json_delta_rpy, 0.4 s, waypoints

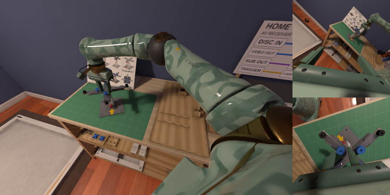R 624 -171 171, 0 1 -100, 85 52 0, 39. L 292 367 317, 67 -56 -49, -46 -83 32, 110. Base. Head -40 43. Camera 140 -53 533, 57 -47 -68, -64 -77 0

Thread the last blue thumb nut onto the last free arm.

{"right": {"position": {"x": -40.6, "y": -59.1, "z": 19.2}, "rotation": {"roll": -1.2, "pitch": -10.1, "yaw": 7.3}}, "left": {"position": {"x": -0.3, "y": -0.2, "z": 0.1}}, "base": {"forward": -0.1, "left": -0.1, "turn_left": 0.0}}
